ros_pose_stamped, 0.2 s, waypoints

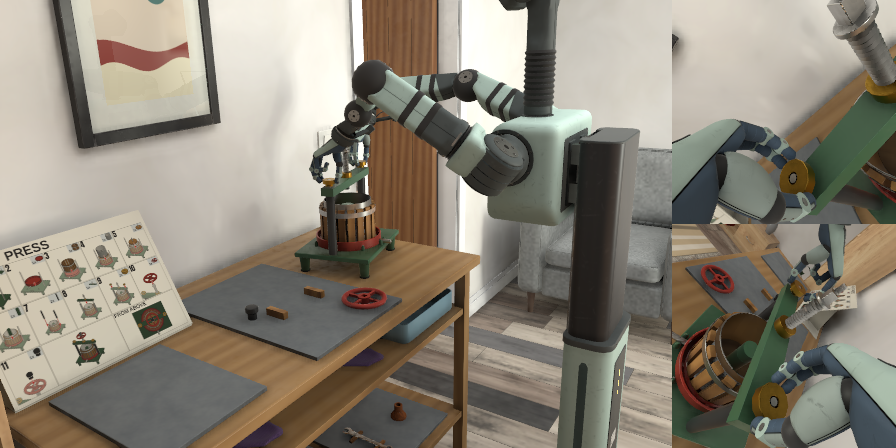R 624 -117 274, -1 0 -100, 6 100 0, 35, tips 13 15 104, 20 62 105, 5 63 105, -8 34 55. L 570 111 274, 0 0 -100, -98 -21 0, 35, tips 12 -16 105, 20 -63 105, 5 -64 105, -8 -34 55. Base. Camera -401 1368 643, 58 -76 -30, -80 -59 -5
right_pose: {position: {x: 0.6240, y: -0.1169, z: 0.2742}, orientation: {x: -0.028, y: -1.000, z: 0.002, w: 0.004}}
right_gripper: {position: 0.0353}
right_thumb: {thumb_x: 0.0131, thumb_y: 0.0149, thumb_z: 0.1044}
right_index: {index_x: 0.0201, index_y: 0.0621, index_z: 0.1054}
right_middle: {middle_x: 0.0050, middle_y: 0.0634, middle_z: 0.1052}
right_ring: {ring_x: -0.0083, ring_y: 0.0335, ring_z: 0.0554}
left_pose: {position: {x: 0.5703, y: 0.1106, z: 0.2737}, orientation: {x: -0.776, y: 0.630, z: 0.000, w: 0.001}}
left_gripper: {position: 0.0346}
left_thumb: {thumb_x: 0.0118, thumb_y: -0.0161, thumb_z: 0.1049}
left_index: {index_x: 0.0199, index_y: -0.0628, index_z: 0.1053}
left_middle: {middle_x: 0.0054, middle_y: -0.0638, middle_z: 0.1052}
left_ring: {ring_x: -0.0085, ring_y: -0.0338, ring_z: 0.0552}
base: {forward: 0.0000, left: 0.0000, turn_left: 0.000}

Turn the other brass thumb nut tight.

right_pose: {position: {x: 0.6234, y: -0.1163, z: 0.2744}, orientation: {x: -0.036, y: -0.999, z: 0.001, w: 0.005}}
right_gripper: {position: 0.0326}
right_thumb: {thumb_x: 0.0122, thumb_y: 0.0136, thumb_z: 0.1044}
right_index: {index_x: 0.0202, index_y: 0.0583, index_z: 0.1054}
right_middle: {middle_x: 0.0050, middle_y: 0.0584, middle_z: 0.1052}
right_ring: {ring_x: -0.0082, ring_y: 0.0335, ring_z: 0.0555}
left_pose: {position: {x: 0.5705, y: 0.1112, z: 0.2740}, orientation: {x: -0.774, y: 0.634, z: 0.000, w: 0.001}}
left_gripper: {position: 0.0166}
left_thumb: {thumb_x: 0.0128, thumb_y: -0.0161, thumb_z: 0.1049}
left_index: {index_x: 0.0199, index_y: -0.0591, index_z: 0.1055}
left_middle: {middle_x: 0.0054, middle_y: -0.0588, middle_z: 0.1052}
left_ring: {ring_x: -0.0079, ring_y: -0.0338, ring_z: 0.0551}
base: {forward: 0.0001, left: 0.0000, turn_left: 0.000}
